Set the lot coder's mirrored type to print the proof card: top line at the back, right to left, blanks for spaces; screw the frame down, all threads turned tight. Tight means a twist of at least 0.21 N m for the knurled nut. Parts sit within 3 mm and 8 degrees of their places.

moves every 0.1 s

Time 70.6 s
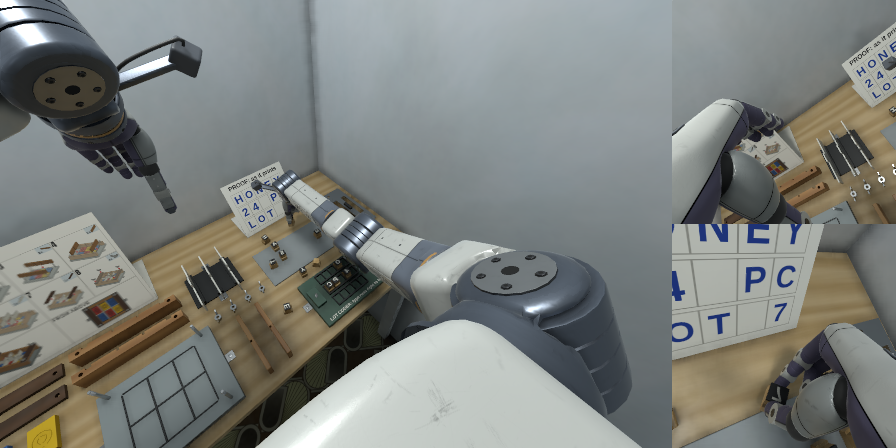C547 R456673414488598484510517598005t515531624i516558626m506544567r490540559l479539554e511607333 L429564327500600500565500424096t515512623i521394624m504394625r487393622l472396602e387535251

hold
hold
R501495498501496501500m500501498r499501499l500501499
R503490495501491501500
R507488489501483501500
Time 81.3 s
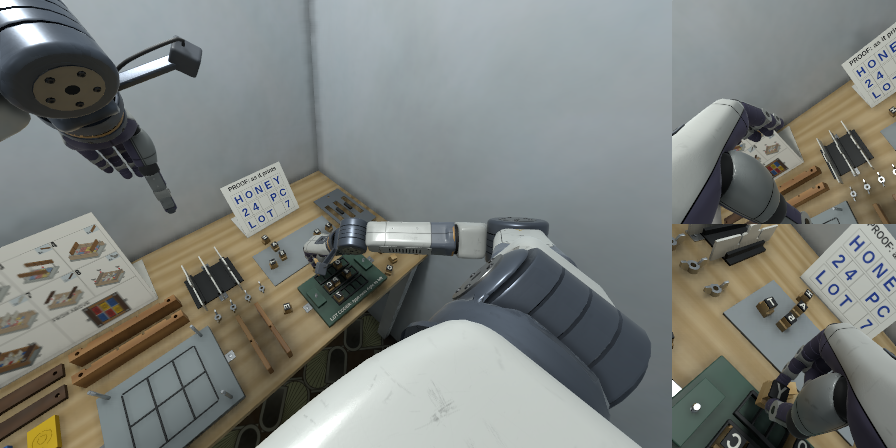C547 R483667358500600499422500562005t515534624i515561625m507545563r490543556l478542551e582600327 L429564327500600500565500424096t515512623i521394624m504394625r487393622l472396602e387535251

R504505500501526500500
R503510500501518500500
R502514500500509500500
R501515500500503499500
R500512500
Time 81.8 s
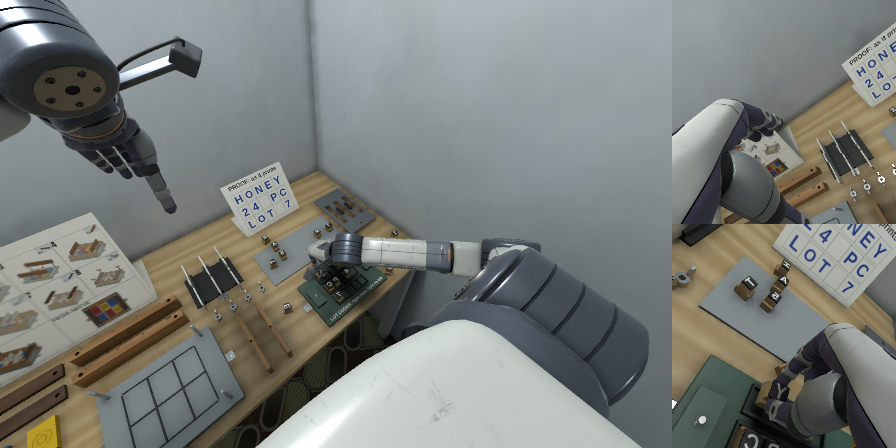C547 R485673358500600500437500578005t515534624i515561625m507545563r490543556l478542551e580608320 L429564327500600500565500424096t515512623i521394624m504394625r487393622l472396602e387535251

R500508500
R500504500
hold
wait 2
R500501499
R500504499500500501500
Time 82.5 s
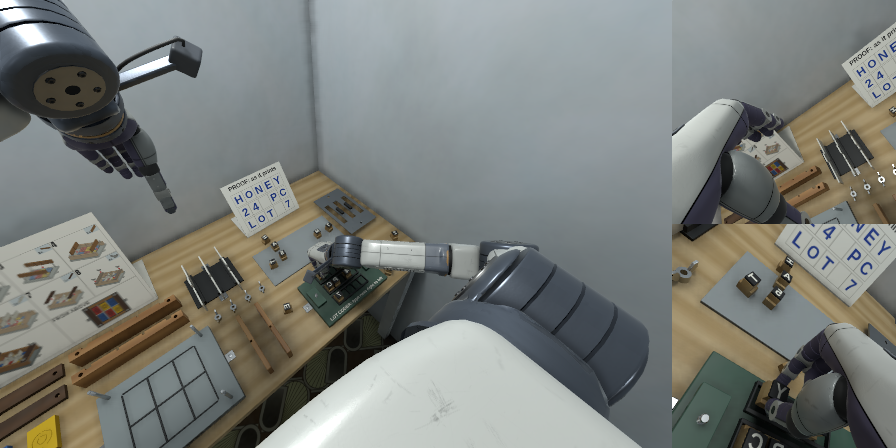C547 R485674358500600500437500578005t515534624i515561625m507545563r490543556l478542551e580609320 L429564327500600500565500424096t515512623i521394624m504394625r487393622l472396602e387535251

R501506498
R501506499
R500505500
R500506500
R500506500
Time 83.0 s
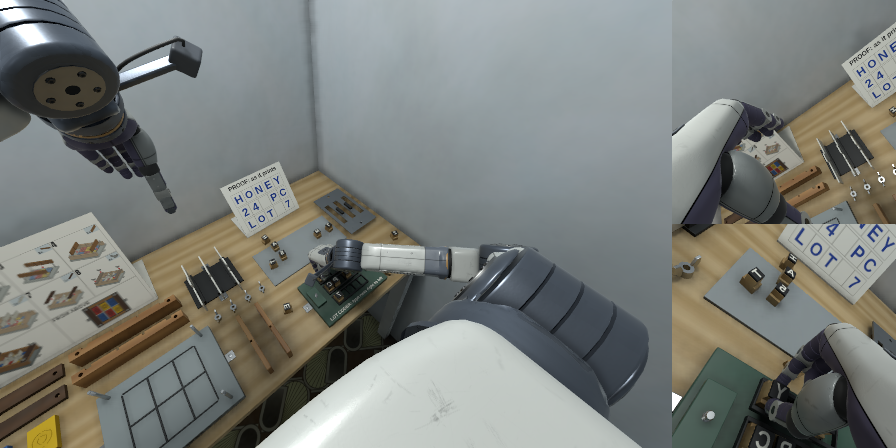C547 R485677357499600500437499578005t515534624i515561625m507545563r490543556l478542551e580610319 L429564327500600500565500424096t515512623i521394624m504394625r487393622l472396602e387535251

R500505500
hold
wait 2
Rt501511497i501490497
R500500500t500504499i500497499
R500496500t500499500i500501500
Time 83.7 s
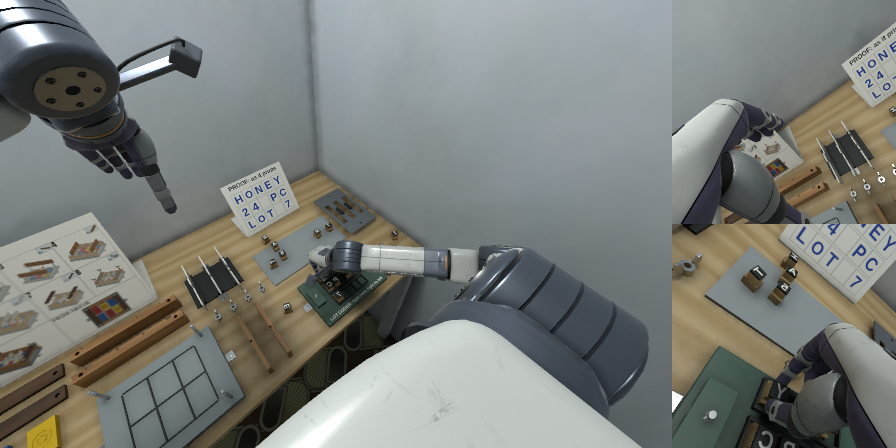C547 R485678357499600500437499578005t515533624i515561625m507545563r490543556l478542551e579611319 L429564327500600500565500424096t515512623i521394624m504394625r487393622l472396602e387535251

R500491501t500497500i500503500
R501487507t500495500i500504500
R501486515t500488500i500511500m500498503r500498504l501498502
R502490530500499500500t500490500i500508500m500499504r500499504l501497503
R504495545500497500500t500494500m499498508r500498507l500499504
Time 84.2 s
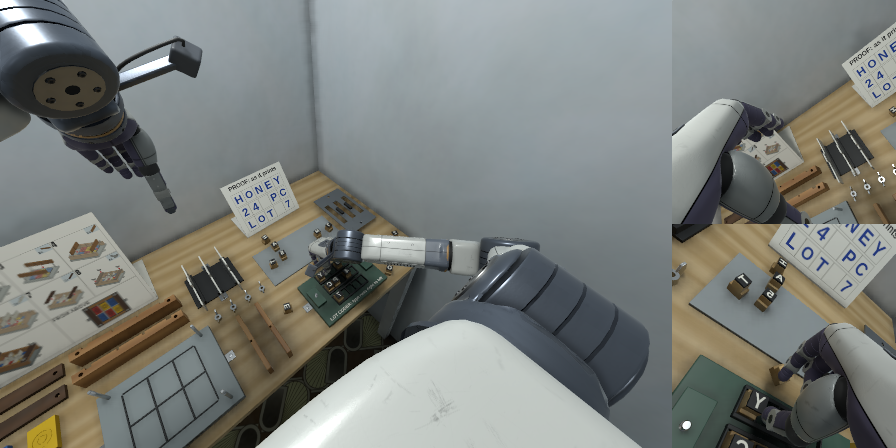C547 R485673363499600500437499577020t515523625i515571625m507544565r490541559l479540553e579607322 L429564327500600500565500424096t515512623i521394624m504394625r487393622l472396602e387535251

R506498558500496500500m499499507l500499503
R507499565500496500500m499500506r500500504
R507499569500497500500m500501504r500500502l500500502
R507499568500497500500r500500502
R506499562500497500500r500500502l501500502
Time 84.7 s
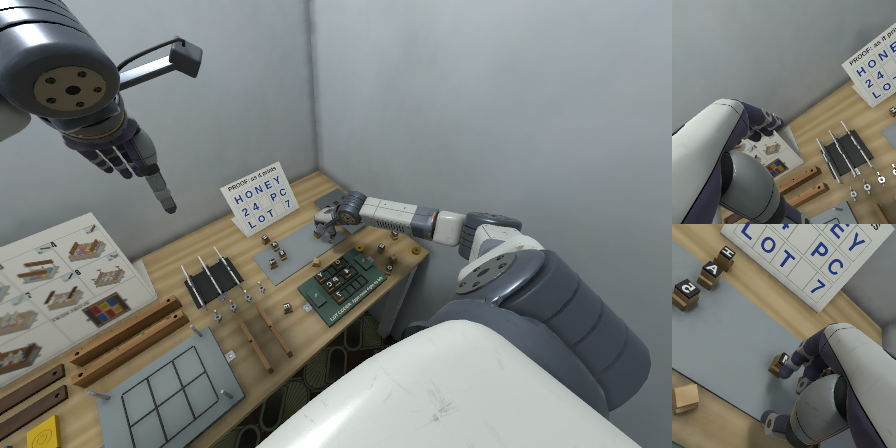C547 R488672395500600500432500573022t515522625i515573625m506544574r490541564l478539557e571602332 L429564327500600500565500424096t515512623i521394624m504394625r487393622l472396602e387535251

R505501553501497500500r500500502l501500502
R503507538501498500500
R503512524l500500502
R502511511
R501507504
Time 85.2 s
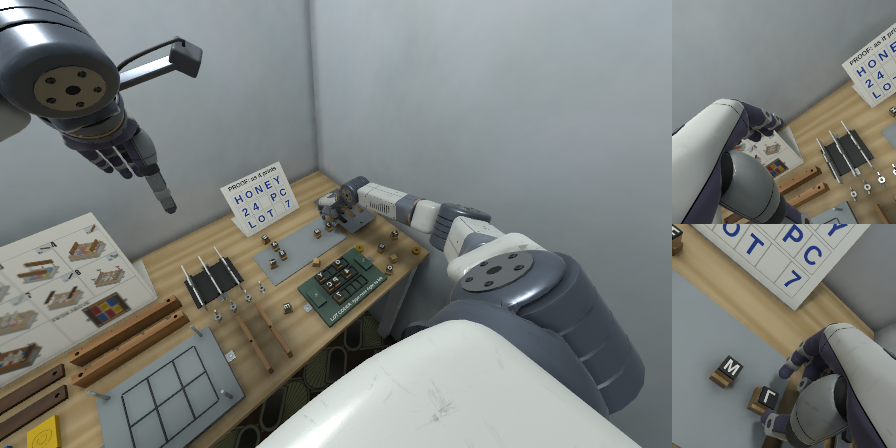C547 R490675412500600500430500571022t515522625i515573625m506544574r490541566l479539559e559602337 L429564327500600500565500424096t515512623i521394624m504394625r487393622l472396602e387535251

hold
hold
R500500499500499500500
hold
hold
hold
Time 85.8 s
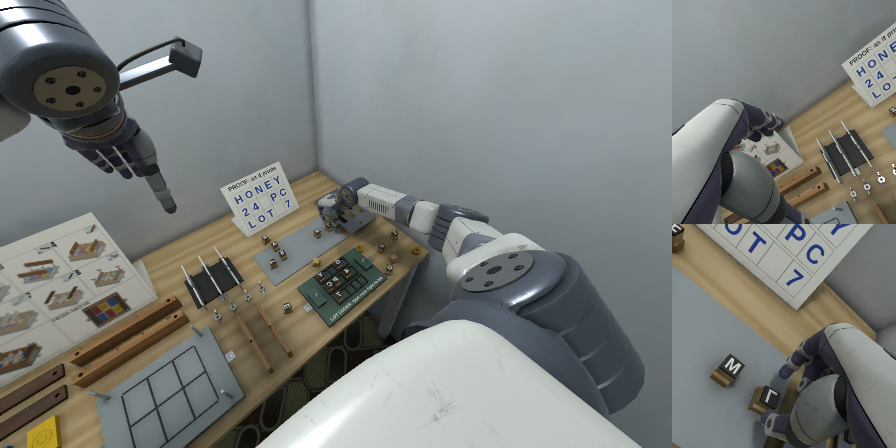C547 R490676413500600500429500570022t515522625i515573625m506544574r490541566l479539560e559603337 L429564327500600500565500424096t515512623i521394624m504394625r487393622l472396602e387535251

R500506500t500506500i500496500
R500512500500500499500
R500512499i500496500
R500507500t500505500i500496500
R500503500t500505500i500496500
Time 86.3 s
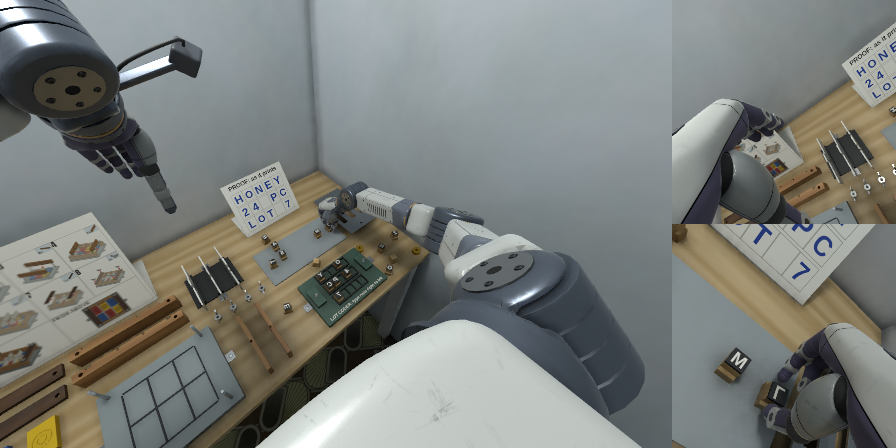C547 R490680413500600500429500570012t515529625i516568625m506544574r490541566l479539560e557604337 L429564327500600500565500424096t515512623i521394624m504394625r487393622l472396602e387535251

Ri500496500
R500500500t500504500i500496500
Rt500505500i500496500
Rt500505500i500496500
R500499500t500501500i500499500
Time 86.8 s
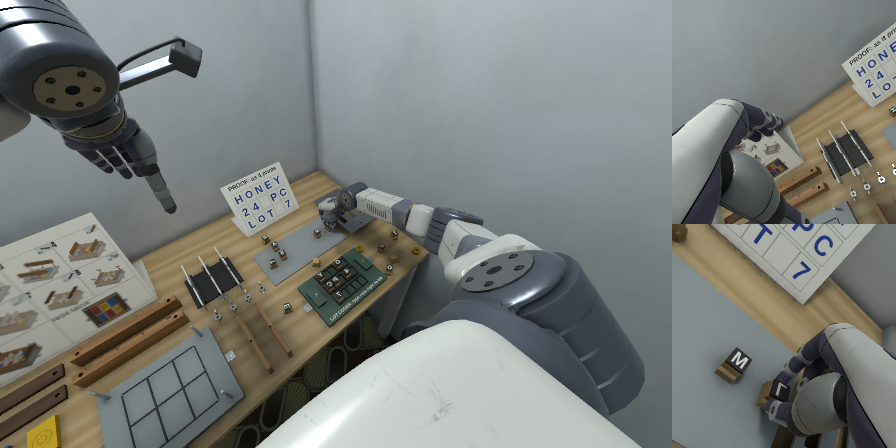C547 R490680413500600500429500570005t515533625i516564626m506544574r490541566l479539560e557604337 L429564327500600500565500424096t515512623i521394624m504394625r487393622l472396602e387535251

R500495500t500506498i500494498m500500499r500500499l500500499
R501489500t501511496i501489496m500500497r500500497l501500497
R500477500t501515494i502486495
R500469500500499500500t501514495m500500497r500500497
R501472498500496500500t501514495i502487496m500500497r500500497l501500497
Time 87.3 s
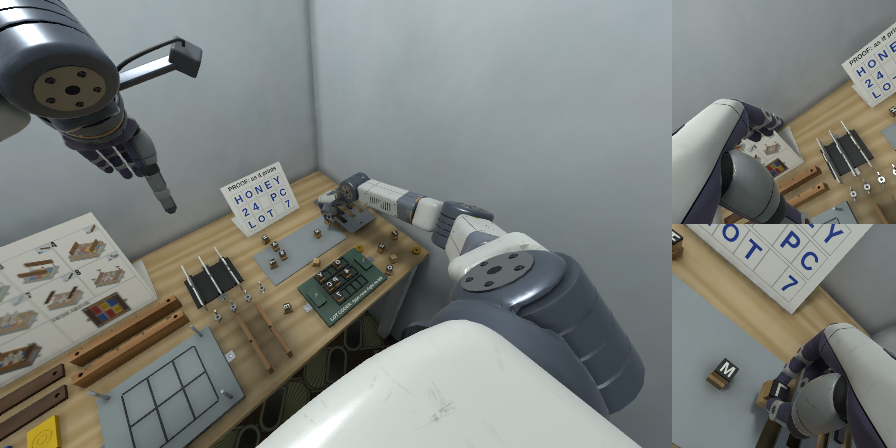C547 R490671413501600500428500570004t515534624i516562625m506544571r490541563l479539557e560601338 L429564327500600500565500424096t515512623i521394624m504394625r487393622l472396602e387535251

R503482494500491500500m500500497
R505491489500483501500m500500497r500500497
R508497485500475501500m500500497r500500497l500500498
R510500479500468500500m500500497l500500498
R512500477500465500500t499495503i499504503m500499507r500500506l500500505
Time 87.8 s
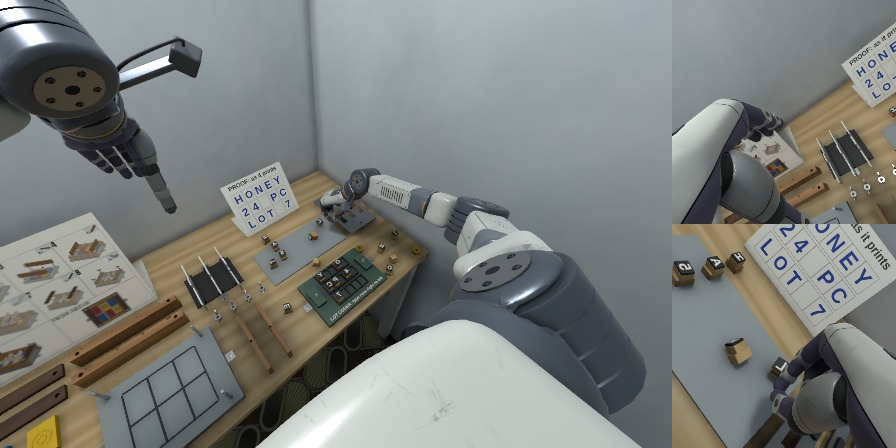C547 R493667406500600501410500543000t516543621i517554623m506544567r490540559l479539553e566598337 L429564327500600500565500424096t515512623i521394624m504394625r487393622l472396602e387535251

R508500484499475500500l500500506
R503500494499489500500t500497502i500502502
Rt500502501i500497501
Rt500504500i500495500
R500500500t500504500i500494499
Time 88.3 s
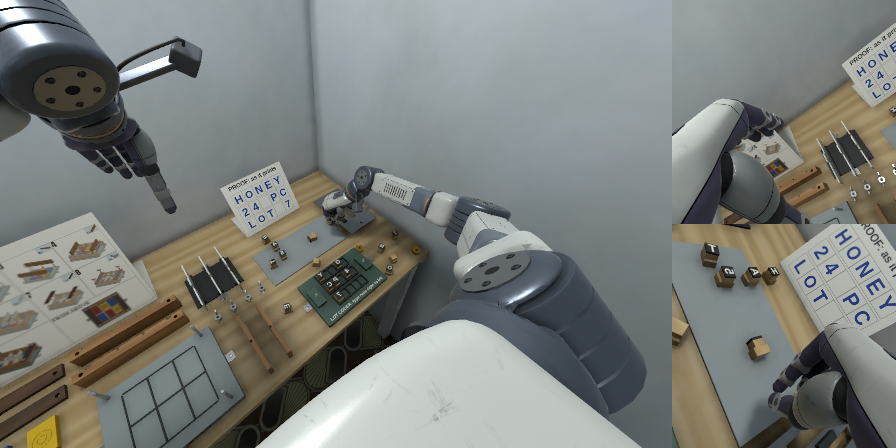C547 R495667402500600500402500522000t515541624i516554626m506543575r490540566l479539559e567598337 L429564327500600500565500424096t515512623i521394624m504394625r487393622l472396602e387535251

R500500500501501500500t500501500i500496499
R497500499504503499500t500495501i499504501
R493500498507506498500t500486500i499513500
R487501496512511496500t501482500i499518500
R483501494516514495500t500485499i499514499
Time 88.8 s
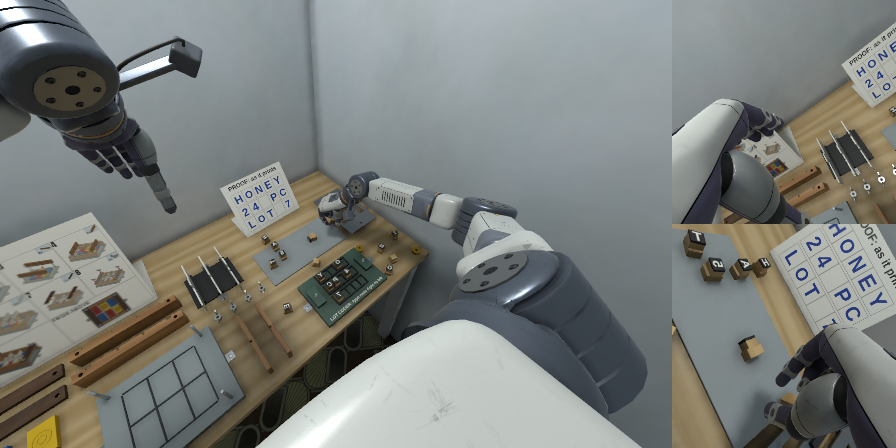C547 R492668402505599512406501533013t515527625i515567626m506543575r490540566l479539559e569597336 L429564327500600500565500424096t515512623i521394624m504394625r487393622l472396602e387535251

R480500493518514494500
R479500494517514493500e493512496
R480501495517515493500t500499500
R478504496518517490500
R475507496521520487500
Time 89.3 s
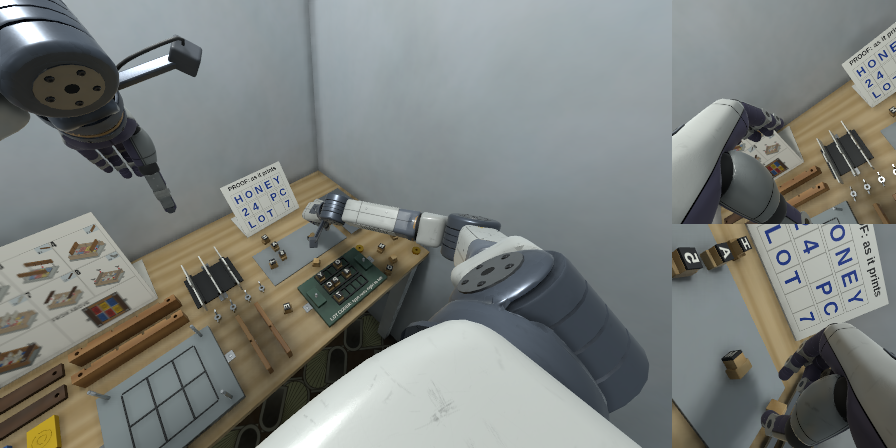C547 R483668400522591535416500554021t515522624i515571626m506543575r490540566l479539559e564605333 L429564327500600500565500424096t515512623i521394624m504394625r487393622l472396602e387535251

R473513496521521485500
R474521496520521484500
R478522497515517486500
R484518498510511490500
R493511499506506494500
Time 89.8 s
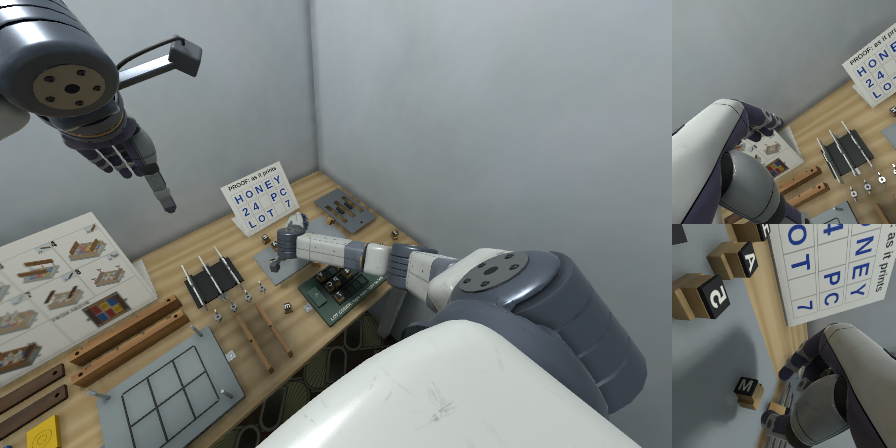C547 R473675399553571547435498576021t515522624i515571626m506543575r490540566l479539559e538620326 L429564327500600500565500424096t515512623i521394624m504394625r487393622l472396602e388535251

R498507499
hold
R500501500500500499500
hold
hold
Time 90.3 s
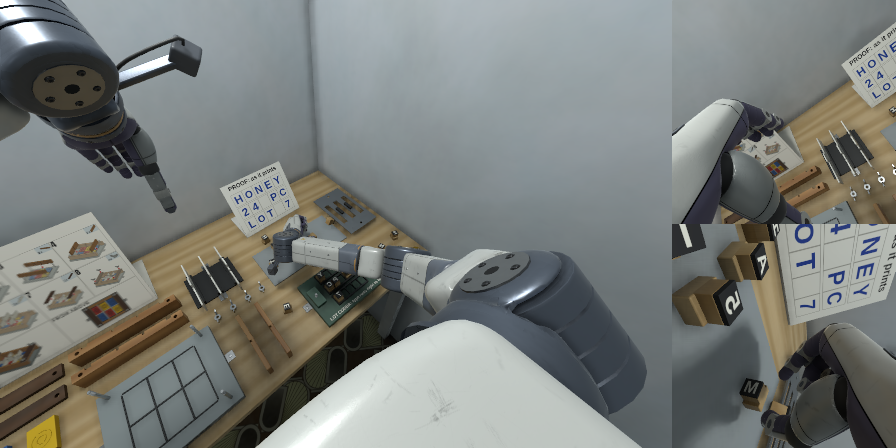C547 R472677399556568547437498578021t515522624i515571626m506543575r490540566l479539559e534620325 L429564327500600500565500424096t515512623i521394624m504394625r487393622l472396602e387535251

hold
R501507499498498503500t500505500i500494500
R501513498497497505500
R501514498t500505500i500494500
R500510499499498501500t500504500i500494500
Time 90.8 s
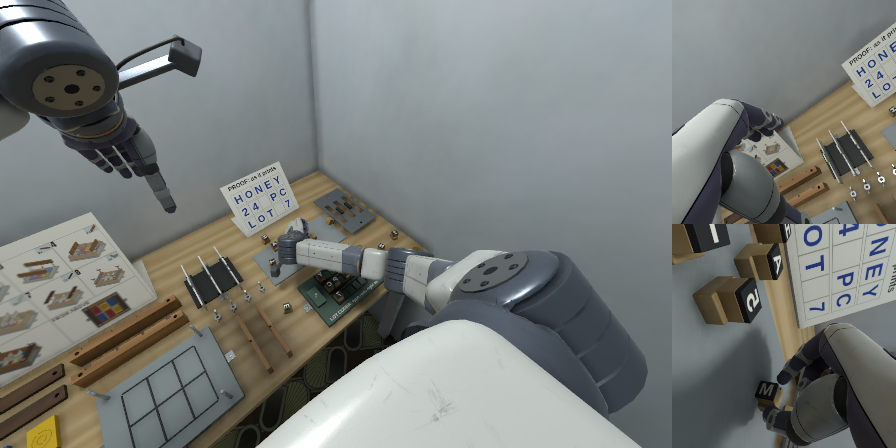C547 R472681398552571547435497576013t515526624i515566626m506543575r490540566l479539559e535621325 L429564327500600500565500424096t515512623i521394624m504394625r487393622l472396602e387535251

R499506500t500504500i500494500
R500503500500500500500t500504500i501494500
Rt500504500i501493500
R500499500t500499500i500497500
R500496500t501505499i501493498m500500499r500500499
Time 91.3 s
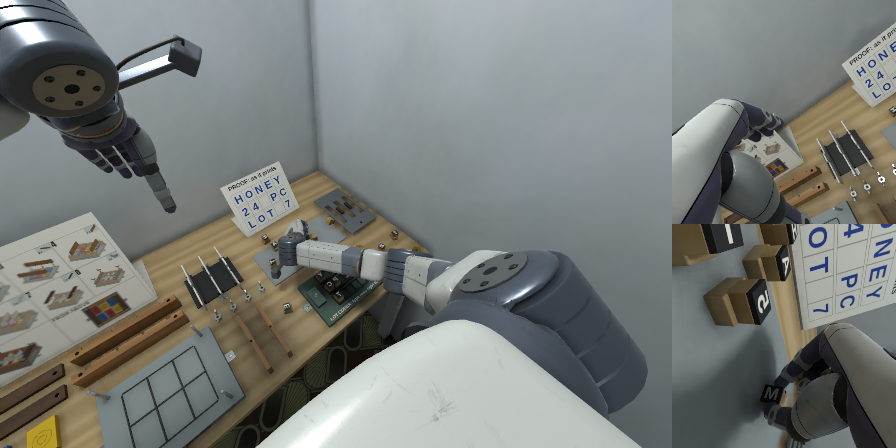C547 R472682398552572547435498576008t515529625i515559626m506543575r490540566l479539559e535621324 L429564327500600500565500424096t515512623i521394624m504394625r487393622l472396602e387535251

R500490500t501511497i502489496m500500497r500500497l500500498
R500479500t501516495i502487494
R500471500m500500497r500500497l501500497e510492509
R501474501497500502500t501516495i502486495m500500497r500500497e511491509
R503482502494500506500t502515496m500500497l501501498
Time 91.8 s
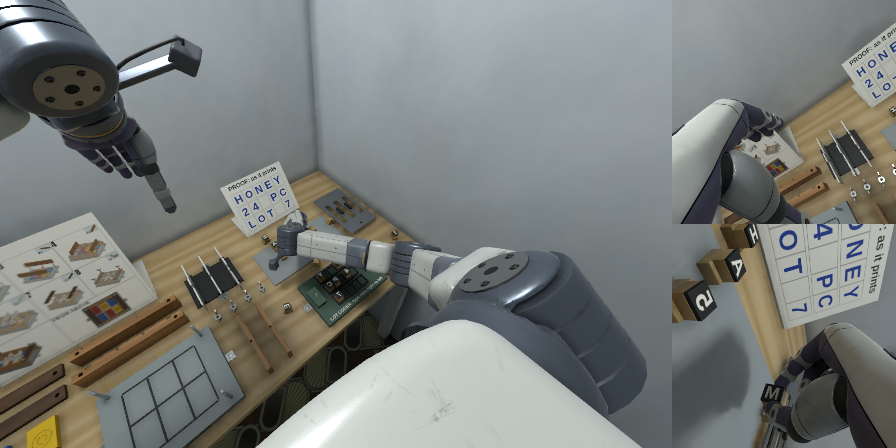C547 R472672398550574545435498576005t515531624i516559625m507544570r491540562l479539556e539619327 L429564327500600500565500424096t515512623i521394624m504394625r487393622l472396602e387535251

R504491503489501512500m500500497r500500497l500500498
R506496504485501517500
R508498505481501522500i503485495m500500497r499500497l500500498
R509498506478501525500
R509498506476501527500m500500497r500501497l500501498
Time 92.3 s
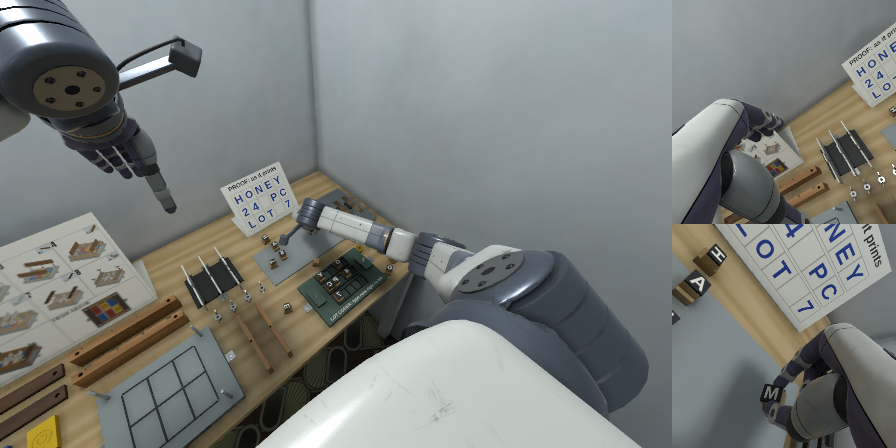C547 R474671399521596519436499577005t515531624i517559626m507544566r490540558l479540553e549616329 L429564327500600500565500424096t515512623i521394624m504394625r487393622l472396602e387535251

R509498506476501528500
R509500506476502528500m500500497l500501498
R509500507477502527500
R510501507477502527500m500501498r499501499l500501499
R509502506477502528500
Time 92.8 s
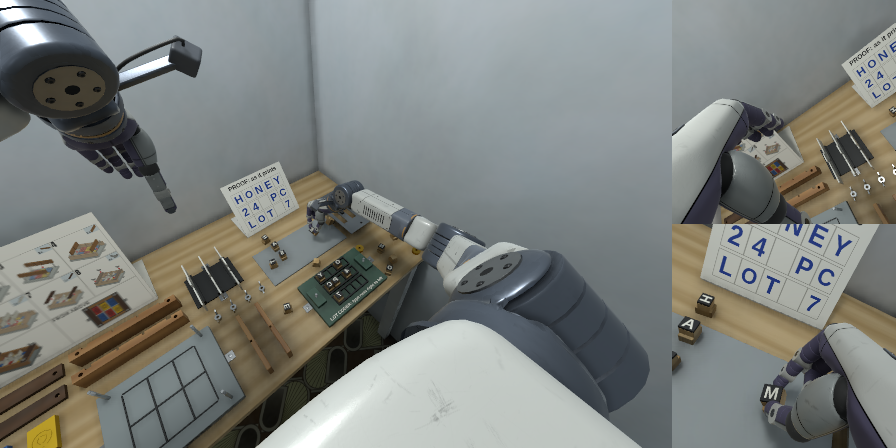C547 R478671401475594479439501579005t515531624i517559626m507544563r490541556l478541551e557612331 L429564327500600500565500424096t515512623i521394624m504394625r487393622l472396602e387535251

R508508505479502526500
R506514504482501523500
R503517502487500516500
R501516501492500511500
R500511500
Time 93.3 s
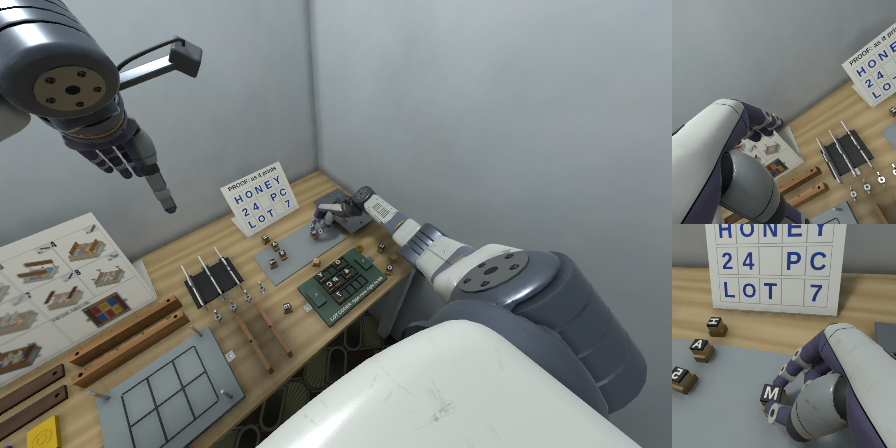C547 R479677402448574459439502579006t515531624i517559626m507545563r490542556l478542551e546614331 L429564327500600500565500424096t515512623i521394624m504394625r487393622l472396602e387535251

R501507499
hold
Rt503515496r500501500
hold
hold
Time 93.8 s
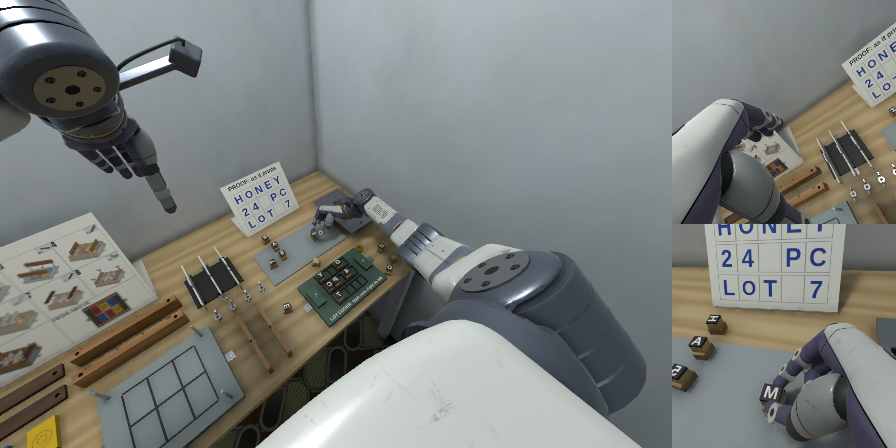C547 R479678402448574459439502579005t516531624i517559626m507545563r490542556l478542551e544614332 L429564327500600500565500424096t515512623i521394624m504394625r487393622l472396602e387535251

R500501501500501500500
R500502501499505500500
R501504500498509501500
R501506500498508501500
R501506500
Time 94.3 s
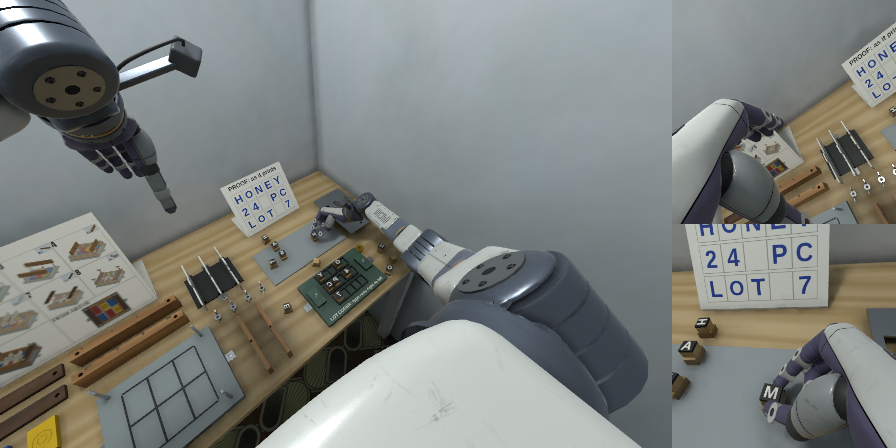C547 R479680402443573462447503585005t516531624i517559626m507545563r490543556l478542551e547616329 L429564327500600500565500424096t515512623i521394624m504394625r487393622l472396602e387535251

R499506501
R499506501
R500500500
hold
hold
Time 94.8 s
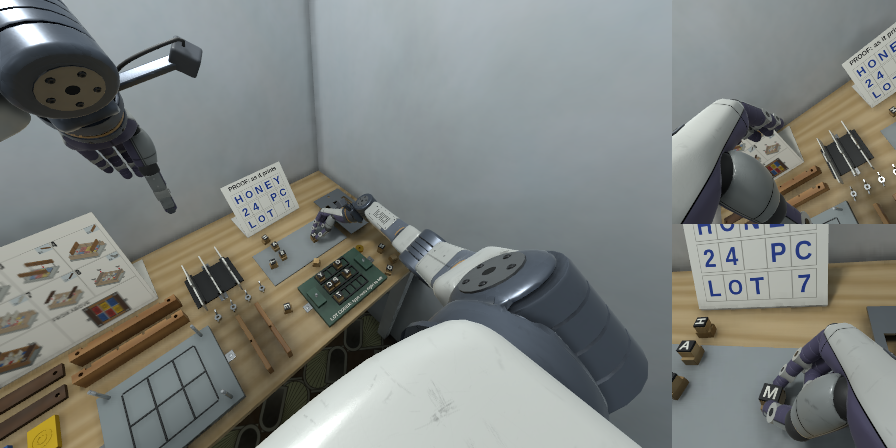C547 R479680402443573462447503585006t517531625i517558626m507545563r490543556l478542551e546616329 L429564327500600500565500424096t515512623i521394624m504394625r487393622l472396602e387535251

hold
hold
hold
Rt501514496i501486495
Rt500507498i500493498
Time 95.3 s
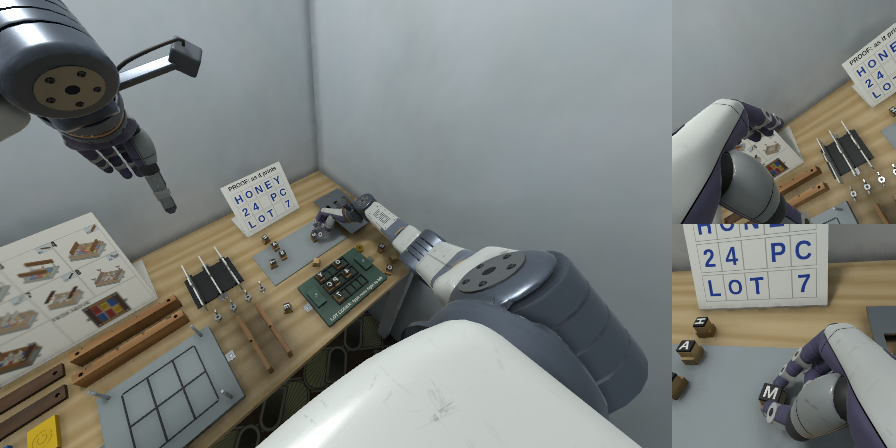C547 R479680402443573462447503585006t517531625i516558626m507545563r490543556l478542551e546616329 L429564327500600500565500424096t515512623i521394624m504394625r487393622l472396602e387535251

Rt500499500i500501500
Rt500498500i501502500
Rt500496500i500504500
Rt500489499i500514499m500499503r500499502l500499501
Rt499489499i499514499m500499506r500499504l501497503
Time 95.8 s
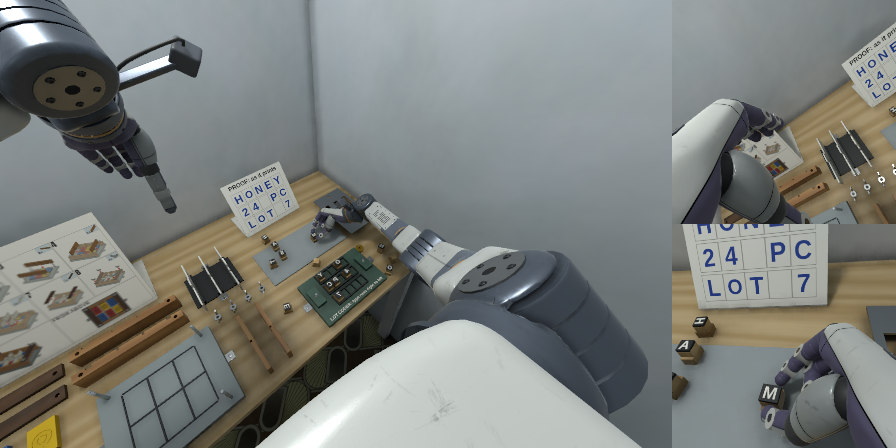C547 R479681402443573462447503585017t517523624i517567626m507544564r490542557l478541552e546616329 L429564327500600500565500424096t515512623i521394624m504394625r487393622l472396602e387535251

Rt499495500i499510500m500498507r500497505l501498505
Rt499500500i499503500m500499507r500499506
Rm500500506r500500504l500500502
R500499500r500501503l500500502
R500496500r500500502
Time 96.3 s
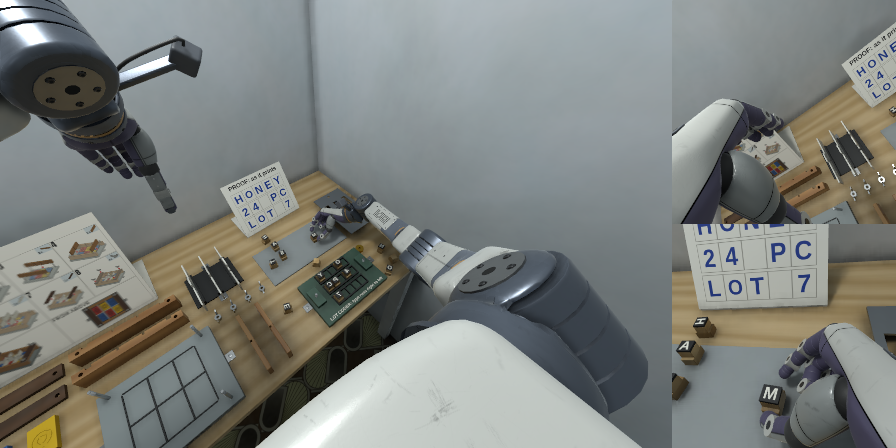C547 R479680402443573462447503585022t516521624i516573625m507543574r490541564l478539557e546616329 L429564327500600500565500424096t515512623i521394624m504394625r487393622l472396602e387535251

R500492500r500500502
R502481503501500499500l500500502
R505469508502499498500r500500501
R511461517504496496500
R517458528506494494500l501500501
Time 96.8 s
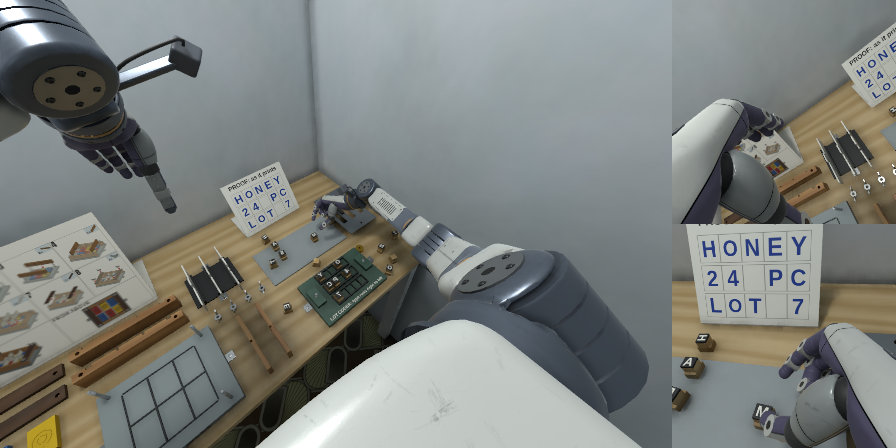C547 R481669405446576463446502584022t516521624i516573625m507543574r490541566l478539559e552613331 L429564327500600500565500424096t515512623i521394624m504394625r487393622l472396602e387535251

R521457535507493492500
R522457538508492491500
R519464532507493493500
R513476521505496495500
R507488511503498497500
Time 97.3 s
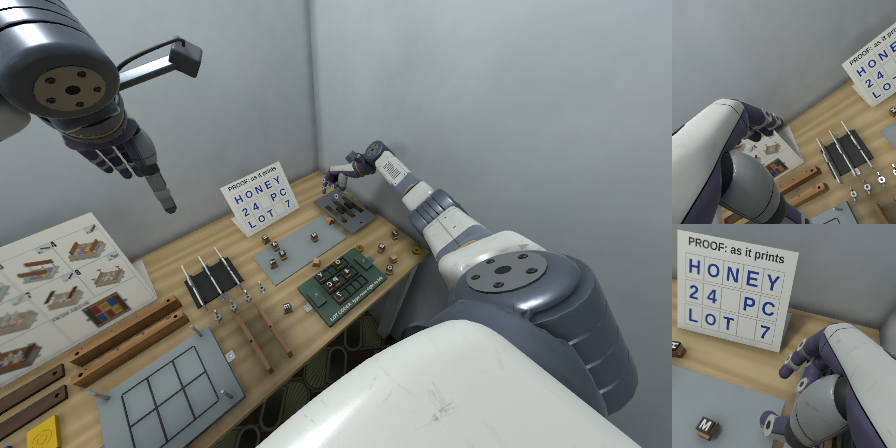C547 R492651422461586468437500577022t516521624i516573625m507543574r490541566l479539559e550599342 L429564327500600500565500424096t515512623i521394624m504394625r487393622l472396602e387535251

R503497504
hold
R499502500
hold
hold
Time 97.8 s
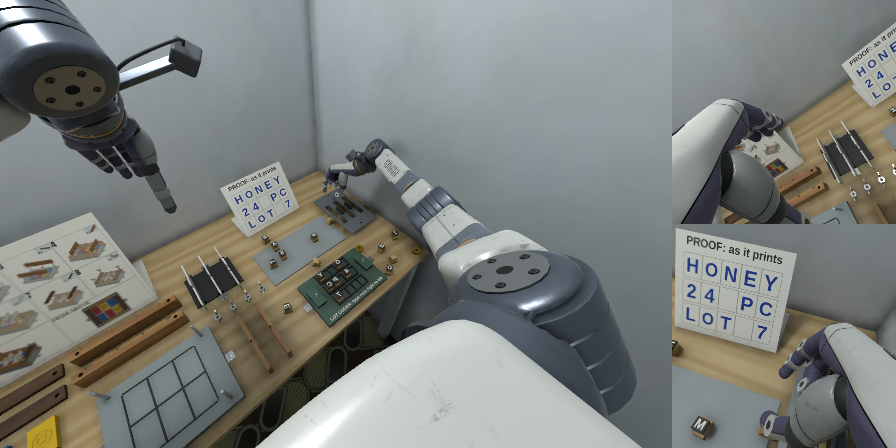C547 R492651422461587468436500577022t516521624i516573625m507543574r490541566l479539559e549598343 L429564327500600500565500424096t515512623i521394624m504394625r487393622l472396602e387535251

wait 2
R500505500e501503501 L500505500e500505500
R500512500e501511501 L500512500e500512500
R500521500e500519500 L500521500e500520500
R500527500e497522500 L500526501e499524500
R500525500e497521500 L500525501e499523500
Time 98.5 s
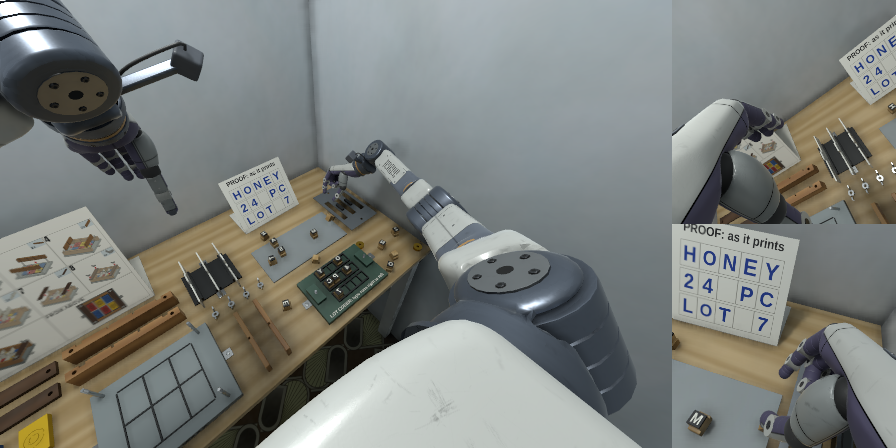C547 R492651422461587468436499577022t516521624i516573625m507543574r490541566l479539559e548599343 L429565327500600500565500424096t515512623i521394624m504394625r487393622l472396602e387537251

R500522501e498519501 L500522500e500521500
R500520500e500520501 L500520499e500520500
R501520500e500521500 L500520499e500520500
R501519500e501521500 L500519500e500520500
R500519500e501520501 L500519501e500520500
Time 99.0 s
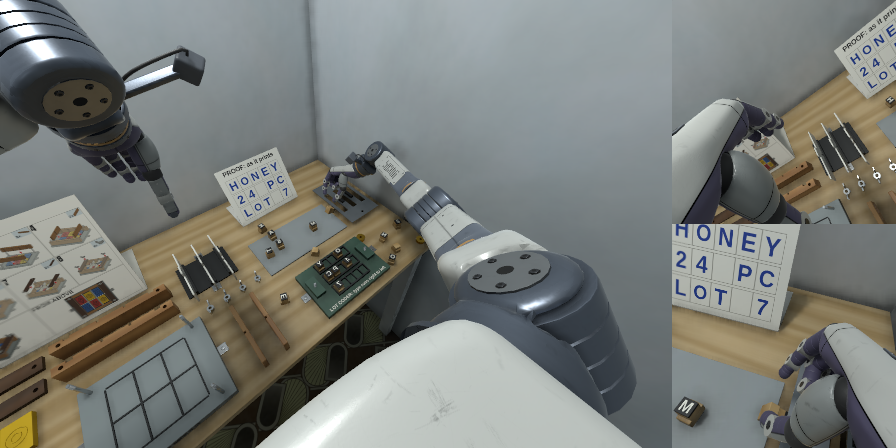C547 R492653422461586468436499577022t516521624i516573625m507543574r490541566l479539559e548598343 L429566327500600500565500424096t515512623i521394624m504394625r487393622l472396602e387536251

R500519500e500520501 L500520501e500520500
R500519500e500519501 L500519500e500519500
R500515500e502519500 L500515499e501517499
R500508500e503514501 L500508499e501511499
Re503507500 L500502500
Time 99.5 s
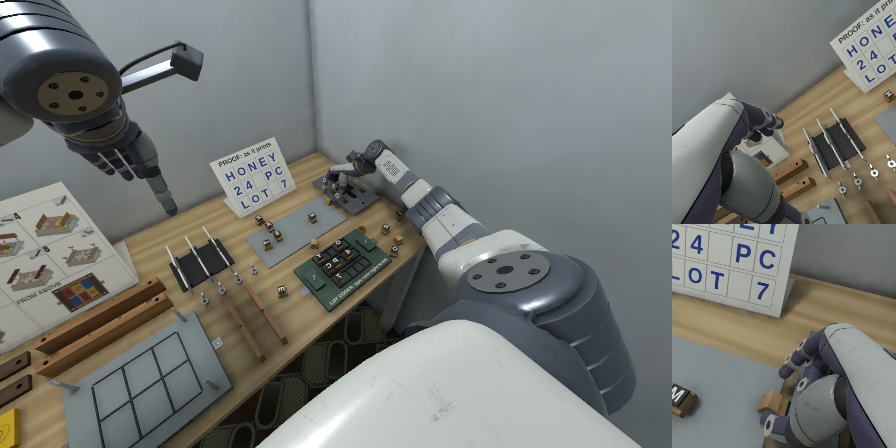C547 R492651422461587468436500577022t516521624i516573625m507543574r490541566l479539559e549598343 L429565327500600500565500424096t515512623i521394624m504394625r487393622l472396602e387535251

hold
hold
hold
hold
R500509500499500501500t499504500i499495500
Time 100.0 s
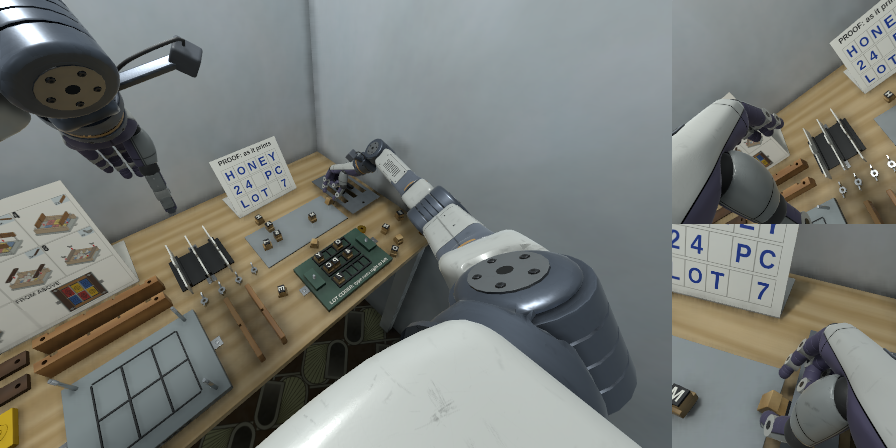C547 R492651422461587468436500577022t516521624i516573625m507543574r490541566l479539559e549598343 L429564327500600500565500424096t515512623i521394624m504394625r487393622l472396602e387535251

R501516500498499501500
R500517500i500495500
R500511500499500500500t500504500i500494500
R500506500i500495500
R501502500t500503500i500495500
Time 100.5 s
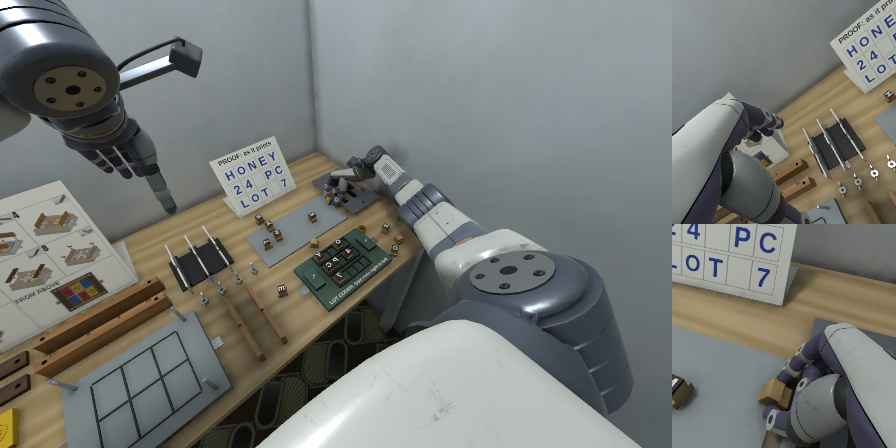C547 R492657422460585466436501577013t515526624i515565626m507543574r490541566l479539559e544597344 L429564327500600500565500424096t515512623i521394624m504394625r487393622l472396602e387535251

R500501500t500504500i501494500
R500501500i501494500
Rt500504500i501494500
Rt500502500i500497499
R499498499t501508498i501492497m500500499r500500499l500500499
